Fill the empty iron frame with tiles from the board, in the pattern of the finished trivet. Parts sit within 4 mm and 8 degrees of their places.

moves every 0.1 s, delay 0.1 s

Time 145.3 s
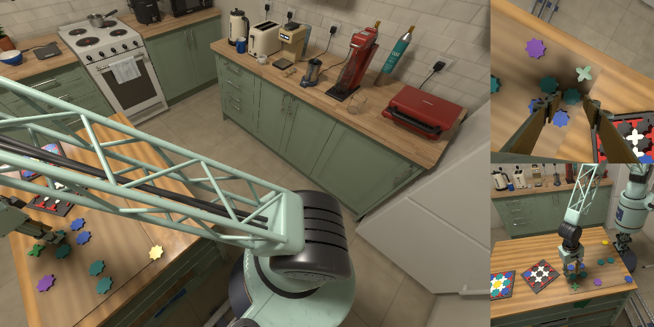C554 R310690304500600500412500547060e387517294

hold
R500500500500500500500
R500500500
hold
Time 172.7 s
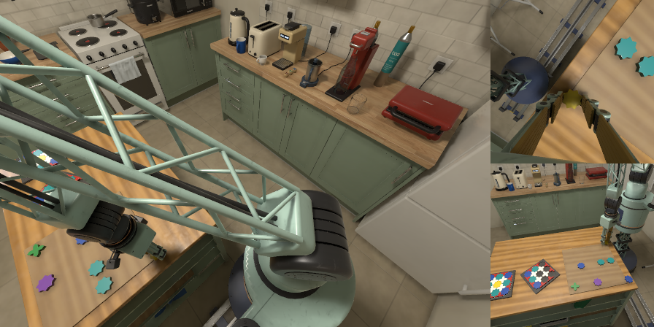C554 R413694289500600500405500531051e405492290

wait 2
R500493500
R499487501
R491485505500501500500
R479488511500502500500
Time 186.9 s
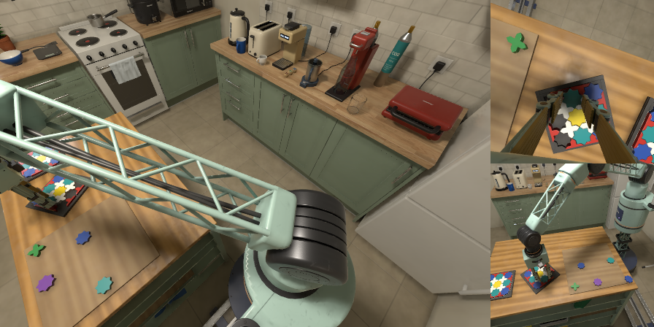C554 R281692341500600499419501558051e379546316

hold
hold
hold
hold
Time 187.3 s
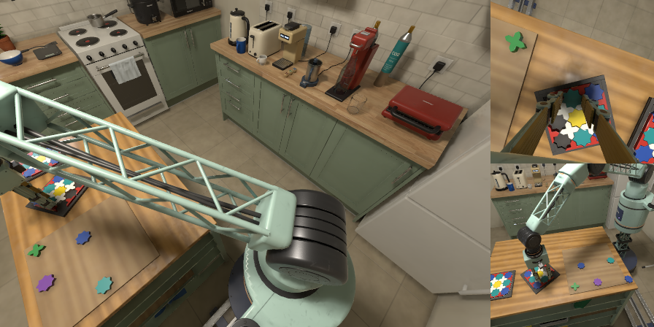C554 R281693341500600499419501558051e378547316

R500500500500500500510
R500500500500500500506
hold
hold
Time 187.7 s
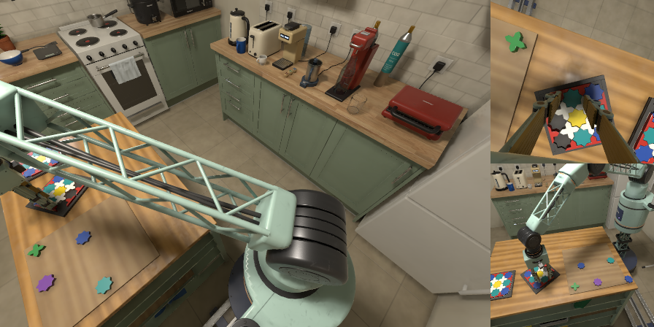C554 R281693341500600499419501558060e378547316

R500499500
R500494500
R501488499500500500503
R508485495500502500500
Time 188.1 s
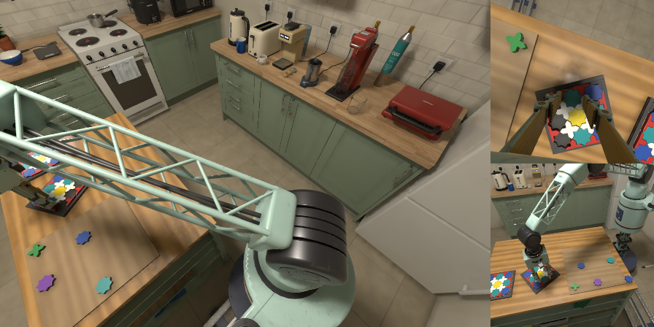C554 R281691341500600499419501558057e379546316

R516486489500503500500
R529488480500504500500
R539490473500505499500
R545493469500506499500
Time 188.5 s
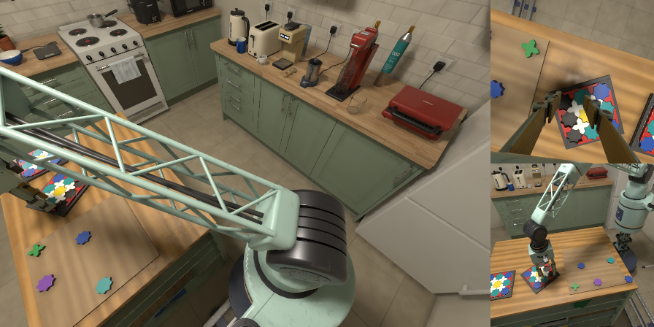C554 R290686335499600499421500562060e382535313

R547495468500507499500
R548497467500506498500
R548499467500506497500
R547503468499506497500
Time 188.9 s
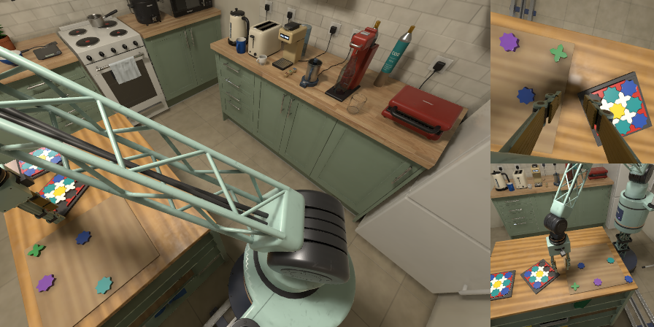C554 R309684322498600500427498569060e390516306

R546504468499506497500
R542505471499506498500
R537507475499506498500
R529508480499505498500
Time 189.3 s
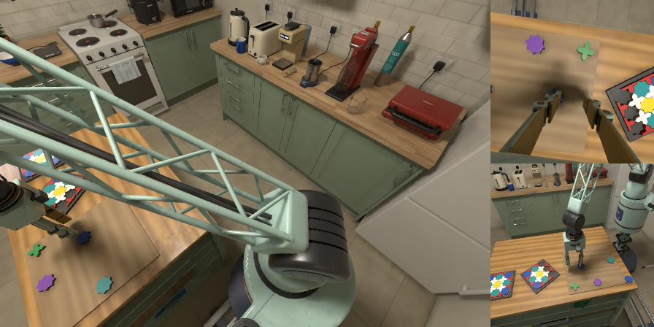C554 R327686309498600501434498575060e395505298

R523510485499504497500
R514510490
R508509495499501498500
R502505498
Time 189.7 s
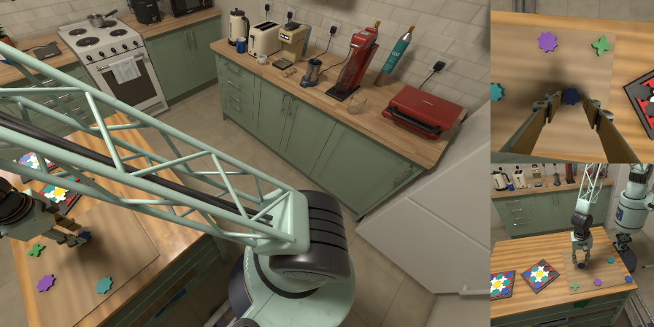C554 R336690303499600500437499578060e396503295

hold
hold
hold
R500504500
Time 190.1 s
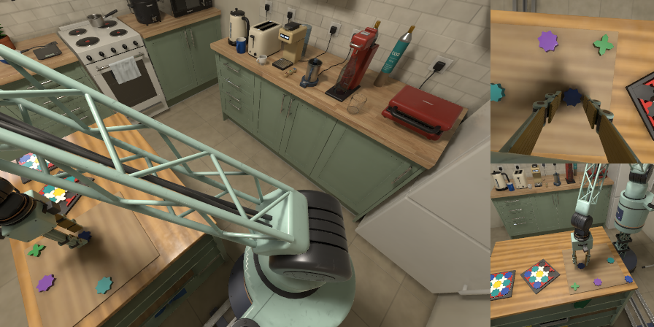C554 R336690303500600500438500578060e395504295

R500507500
R500509500
R500507500
R500504500
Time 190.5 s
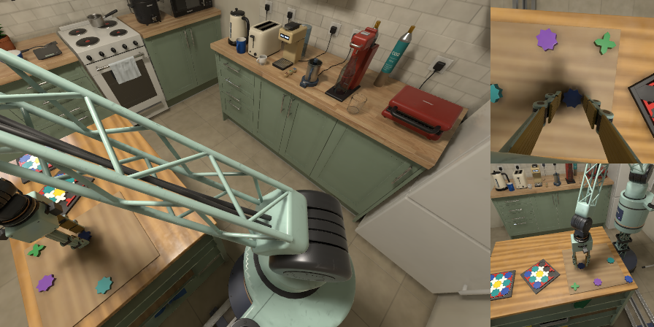C554 R336693303500600500438500578060e394506295

hold
hold
R500500500500500500480
hold
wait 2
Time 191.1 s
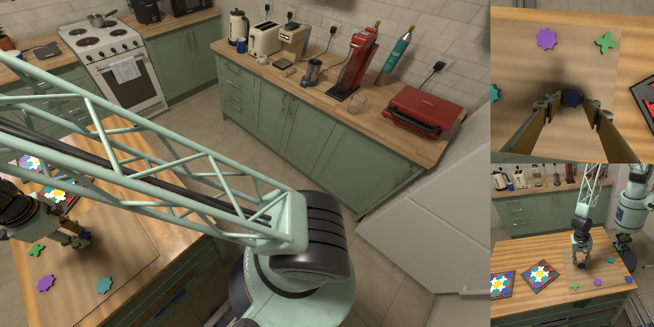C554 R336694303500600500438500578060e394507295

hold
hold
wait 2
R500493500
R499486501
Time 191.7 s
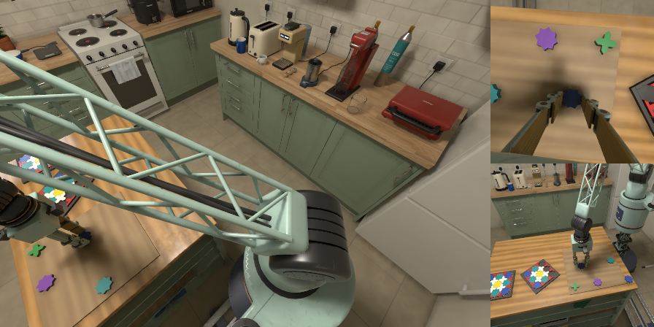C554 R336693303500600500438500578051e394506295

R495483508500499500500
R490485518500497500500
R483489532500496499500
R478491542500495500500
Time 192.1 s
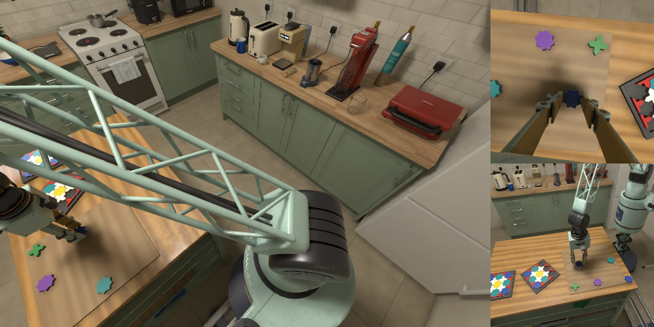C554 R333687308500600500435500576051e396503297

R474494548500494500500
R473496550500494501500
R472497551501494502500
R473500550502494502500
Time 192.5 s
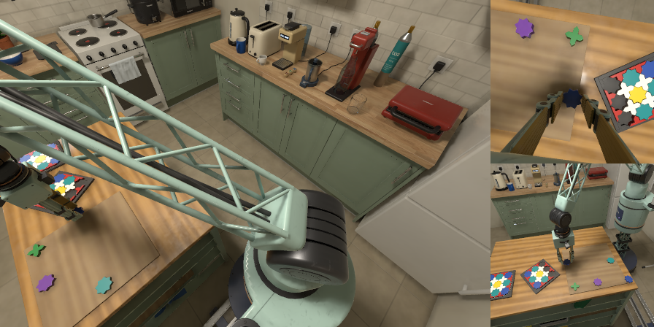C554 R322685328501600498429502571051e395509309

R472501550502494502500
R473501550502494501500
R474502548501494502500
R477504543501495502500
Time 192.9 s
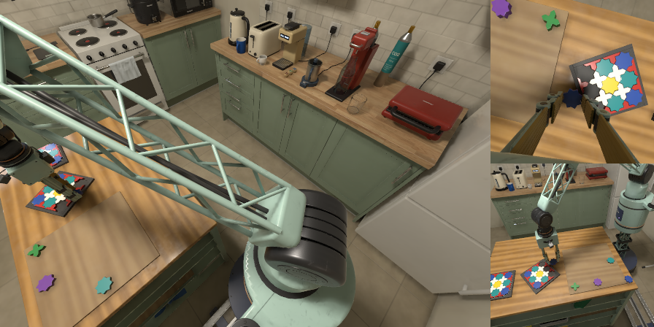C554 R310685351502600498422503563051e392521323

R480504536502496502500
R483505530502496502500
R488506521
R492508514
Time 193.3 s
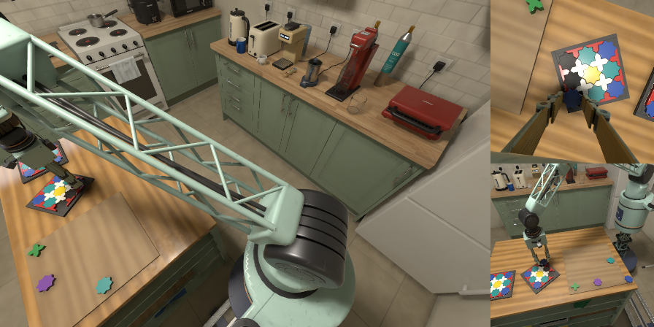C554 R304686363501600499419502559051e390529329

R497508506
R499508502
R500504500
R500503499
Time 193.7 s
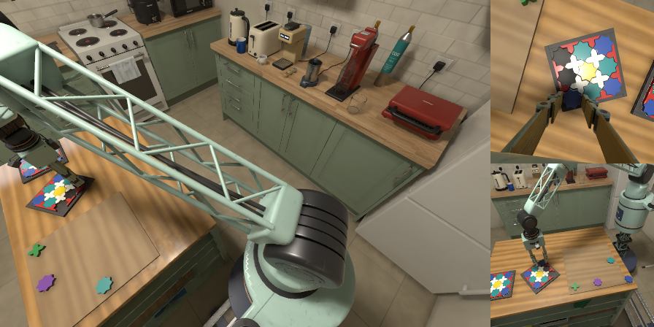C554 R302690366500600500419500559051e389533332

hold
R500500500
hold
hold
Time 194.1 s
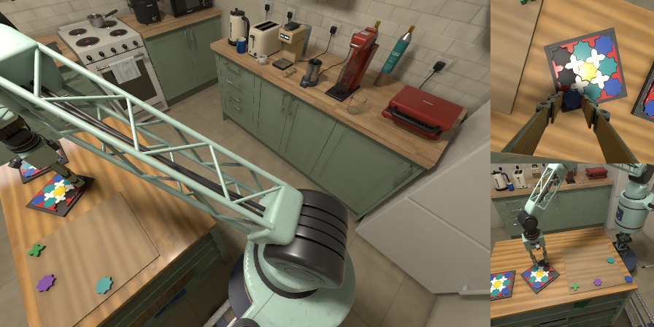C554 R302690366500600500419500559051e389533331

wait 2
R500501500499500500500
R500502500
R500504500
R500504500
